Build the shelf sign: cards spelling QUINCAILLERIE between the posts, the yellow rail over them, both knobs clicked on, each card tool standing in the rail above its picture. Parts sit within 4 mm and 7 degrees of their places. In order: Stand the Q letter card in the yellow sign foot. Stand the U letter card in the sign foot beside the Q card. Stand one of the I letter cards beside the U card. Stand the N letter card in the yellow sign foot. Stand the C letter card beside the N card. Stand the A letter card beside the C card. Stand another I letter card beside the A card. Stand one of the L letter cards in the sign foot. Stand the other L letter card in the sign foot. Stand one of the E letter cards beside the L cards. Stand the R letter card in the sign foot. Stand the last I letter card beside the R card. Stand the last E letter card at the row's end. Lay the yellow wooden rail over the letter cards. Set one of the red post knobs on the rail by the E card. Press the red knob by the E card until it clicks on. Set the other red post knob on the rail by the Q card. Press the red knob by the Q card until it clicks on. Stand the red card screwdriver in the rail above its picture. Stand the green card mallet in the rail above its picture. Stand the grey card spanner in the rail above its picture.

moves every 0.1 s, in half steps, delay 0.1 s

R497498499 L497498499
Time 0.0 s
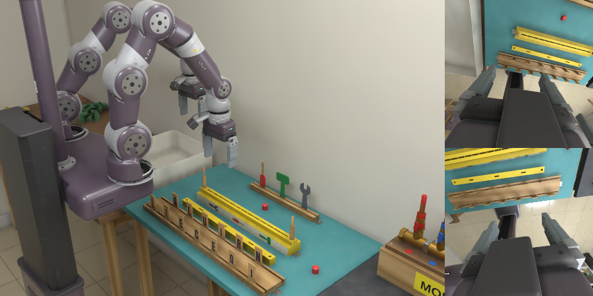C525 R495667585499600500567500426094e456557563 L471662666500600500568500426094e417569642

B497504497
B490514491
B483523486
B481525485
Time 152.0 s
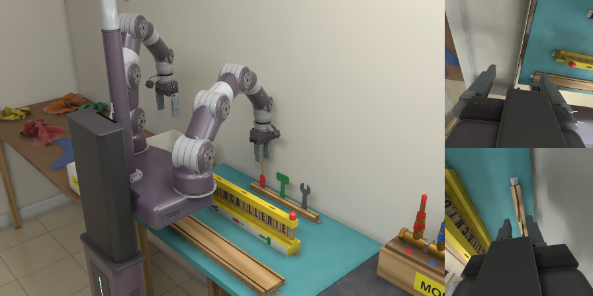C525 R535717687500600501576500565035e508618637 L442679725500600500564500423094e423582671

R501564497
R501572497
R501560497
R498540496
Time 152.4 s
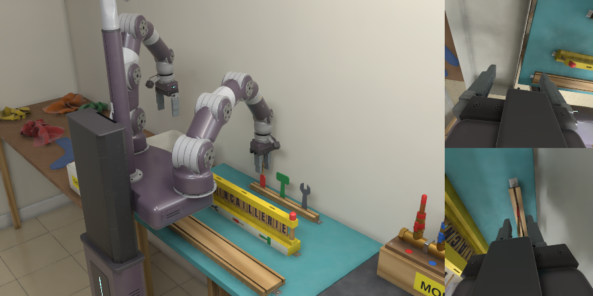C525 R535731687500600500576500565035e510626640 L442679725500600500564500423094e423582671

R498520496
R498510496
hold
R501500497
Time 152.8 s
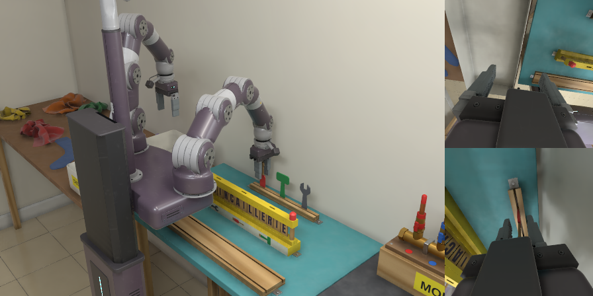C525 R535736687500600500576500565035e511630642 L442679725500600500564500423094e423582671

R501498497500500500465
hold
hold
hold
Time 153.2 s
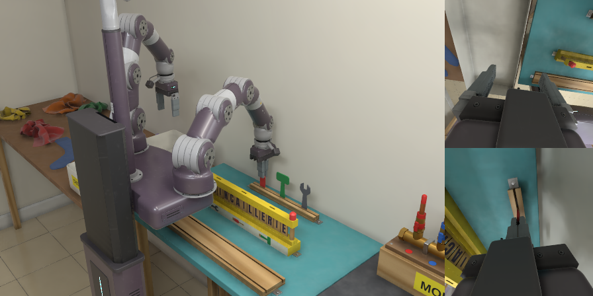C525 R535736687500600500576500565004e511631642 L442679725500600500564500423094e423582671

R499494498
R499474498
R498450495
R494424476
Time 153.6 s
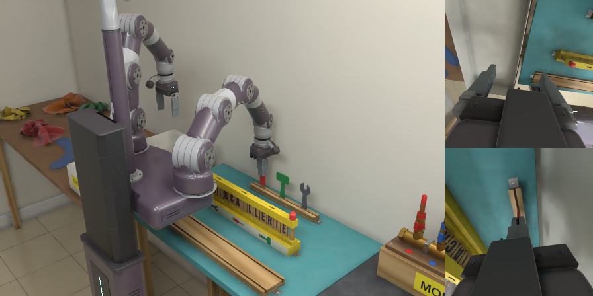C525 R535732687500600500576500565003e511629641 L442679725500600500564500423094e423582671

R489412455503500501500
R483418431505500502500
R476430412
R474440402503500501500
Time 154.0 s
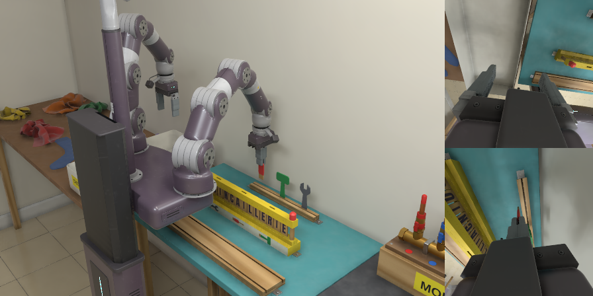C525 R532716677500600504576498564003e507613633 L442679725500600500564500423094e423582671

R475442399505500502500
R475446399505500502500
R471448399505500502500e471434421 Le500502500
R466454399505498502500
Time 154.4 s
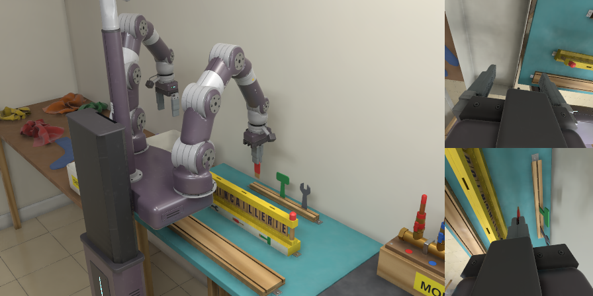C525 R527705657499600508576495564003e502597616 L442679725500600500564500423094e423582671

R462464399505498502500
R454484402507500501500
R452504412510500502500
R464520439
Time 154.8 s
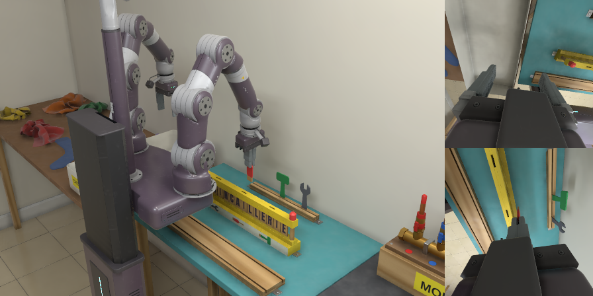C525 R518699637499599515576491564003e494586599 L442679725500600500564500423094e423582671

R481526467
R492524488
R498516496500500500500
hold
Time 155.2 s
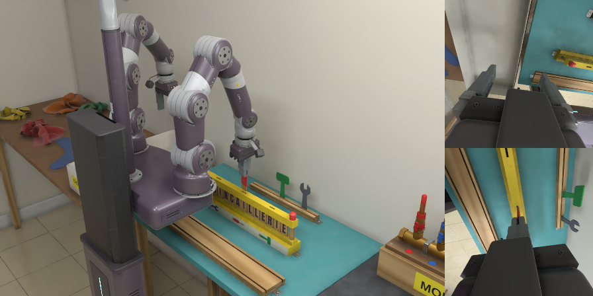C525 R514704631498599516576491564003e492587596 L442679725500600500564500423094e423582671

hold
hold
hold
hold
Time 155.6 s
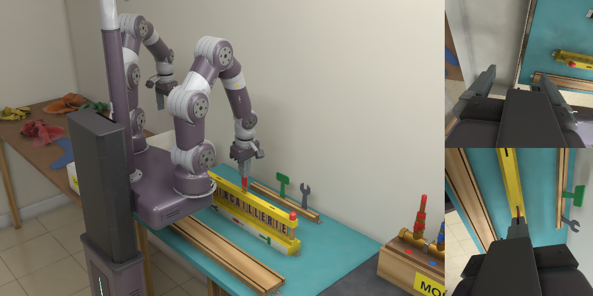C525 R514704631498599516576491564003e493587596 L442679724500600500564500423094e423582671

R497504499
R497510497
R497510497
R498506496
R493506494
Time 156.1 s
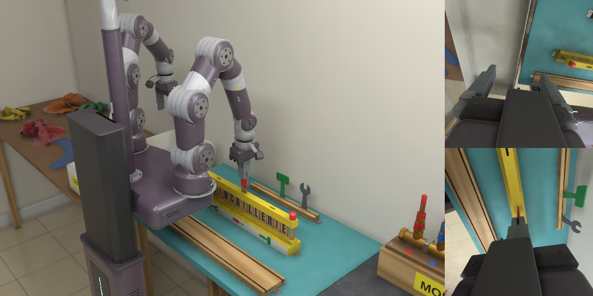C525 R514705631498599516576491564004e493588597 L442679725500600500564500423094e423582671

R489506490
R488504488499500503500
R491504489
R500502489
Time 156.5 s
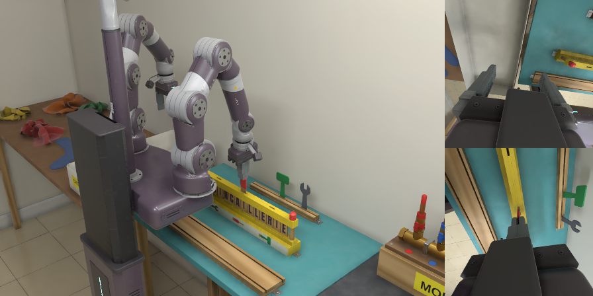C525 R513706630500598518576488564003e492588595 L442679725500600500564500423094e423582671

R507502490
R506506493493500503500
R500508500489500500500
R496514506482500499500
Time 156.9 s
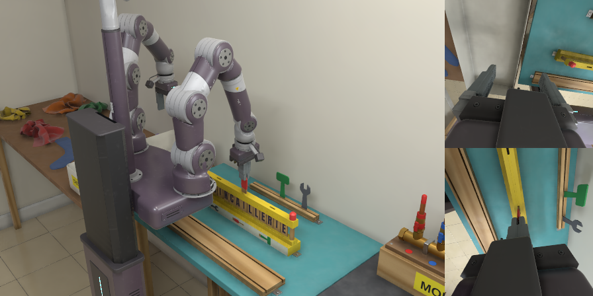C525 R514706630498599517576491564003e493588596 L442679725500600500564500423094e423582671

R496516511478500499500
R494514511478500501500
R495508509483500501500
R497504503491500500500
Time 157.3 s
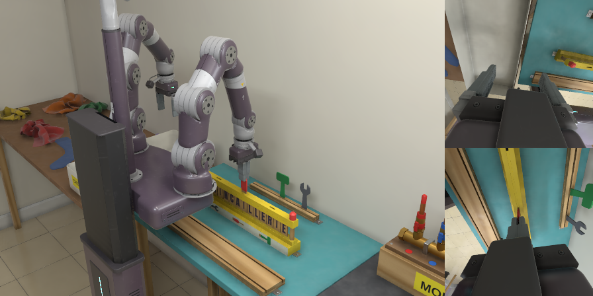C525 R514709632499600503576499565003e496589605 L442679725500600500564500423094e423582671

R497502499
hold
hold
R499500498500500500533
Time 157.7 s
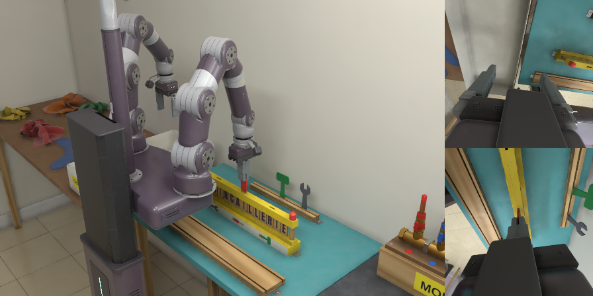C525 R514709633500600499576501565003e496590607 L442679724500600500564500423094e423582671

R499496498
R499476498
R501450497
R503422501
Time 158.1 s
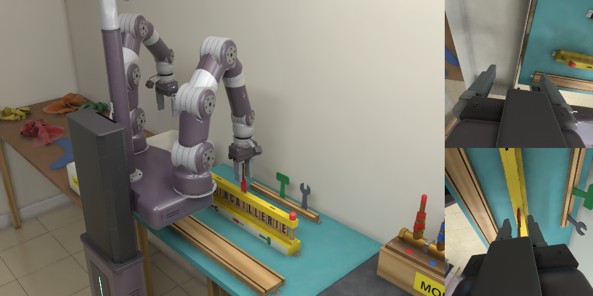C525 R514707633500600499576501565036e495589606 L442679725500600500564500423094e423582671

R507406506
R516420512
R529448522
R548484538
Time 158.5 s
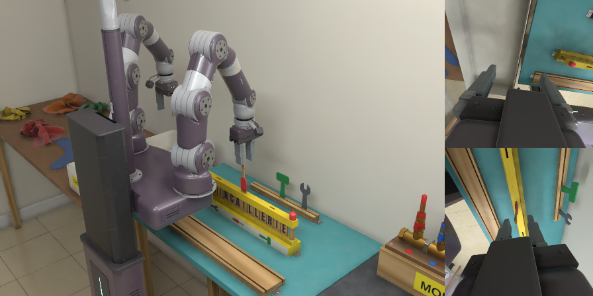C525 R516691634500600499576500565036e489583596 L442679724500600500564500423094e423582671

R564508555500500500500
R577522564
R582528566
R582536566
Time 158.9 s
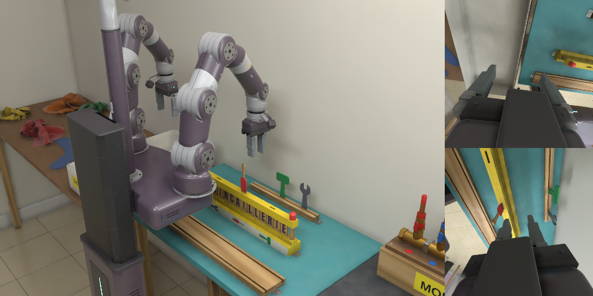C525 R528691645499600499576501565036e497587605 L442679725500600500564500423094e423582671

R577544564
R573556560504502498500
R565568552
R551580541
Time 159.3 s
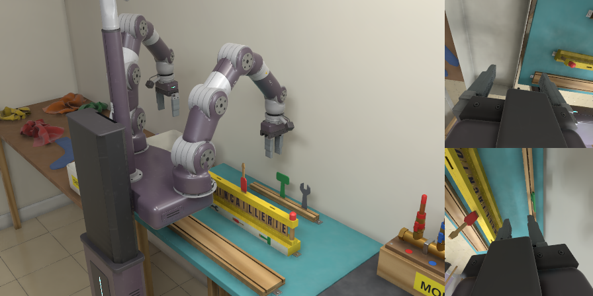C525 R544700659499600499576502565036e510599618 L442679725500600500564500423094e423582671

R535586530
R518570516
R507548506
R502526499
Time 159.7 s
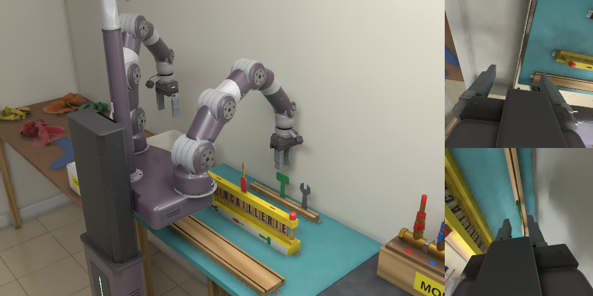C525 R552716665499600499577501564036e518613626 L442679725500600500564500423094e423582671

R499514498
hold
hold
hold
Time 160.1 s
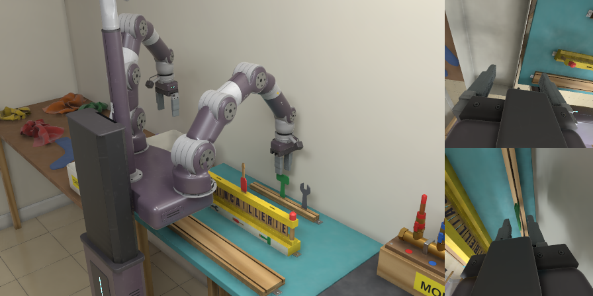C525 R552720666499600500577501564036e519615627 L442679725500600500564500423094e423582671

hold
hold
R499516498
R499536498
R501552497
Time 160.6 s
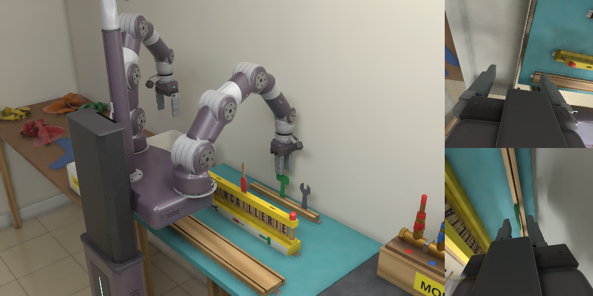C525 R552721666499600500577500564036e520616628 L442679725500600500564500423094e423582671

R501558497
R501548497
R499530498
R498514496
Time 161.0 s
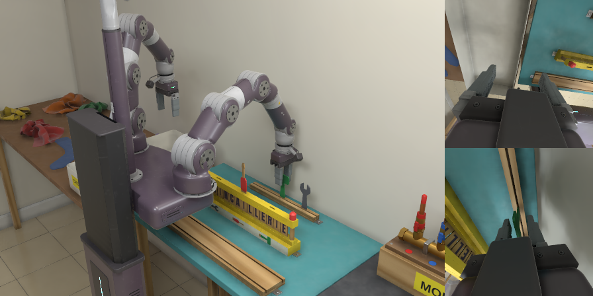C525 R553732666499600500577501564036e522623630 L442679725500600500564500423094e423582671

R498508496
hold
hold
R499498498502500499464
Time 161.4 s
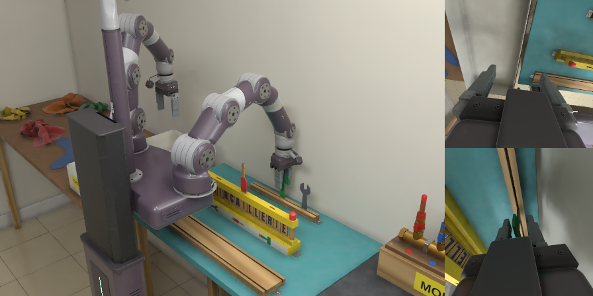C525 R552735666499600500577500564036e523625631 L442679725500600500564500423094e423582671

hold
R499498498500500500500
hold
R499494498
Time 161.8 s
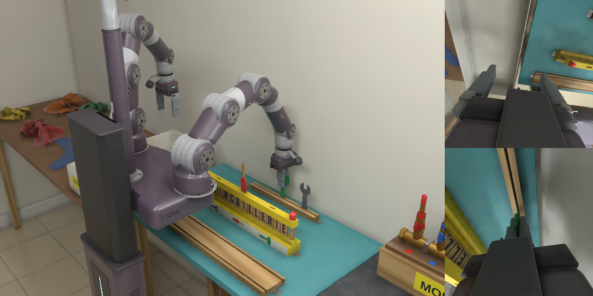C525 R552735666500600500577500564007e523625631 L442679725500600500564500423094e423582671

R499476498
R498454496
R496430482
R494418461502500499500
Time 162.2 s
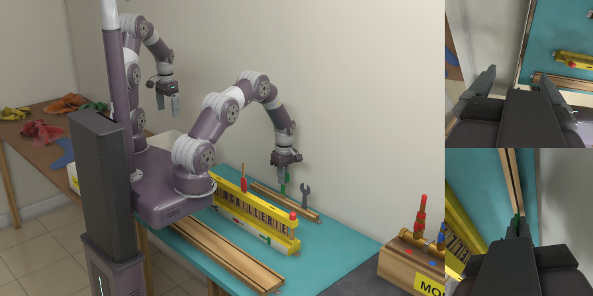C525 R553730666500600500577500564007e522621630 L442679725500600500564500423094e423582671

R489424437504500500500
R487436416
R485446406503500503500
R486450404503500503500
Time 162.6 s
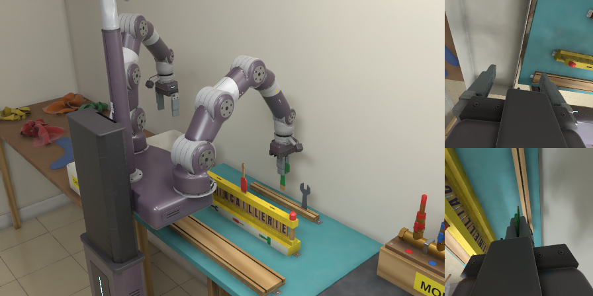C525 R551715654500600503577498564007e518606619 L442679725500600500564500423094e423582671

R486452404505498502500
R483454403504498500500
R481456403504500500500
R478458402503500503500
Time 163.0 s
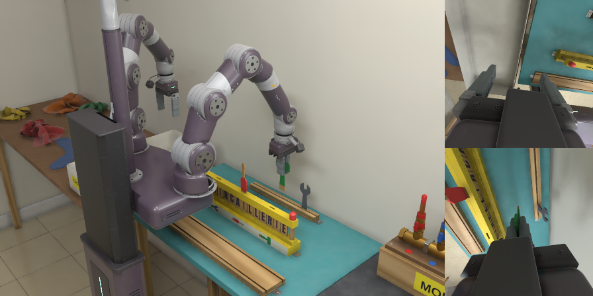C525 R548705635500600508576495565007e512594604 L442679725500600500564500423094e423582671

R473464400505500502500
R469476400507500501500
R462496410507498501500e474478450
R461512423505498502500
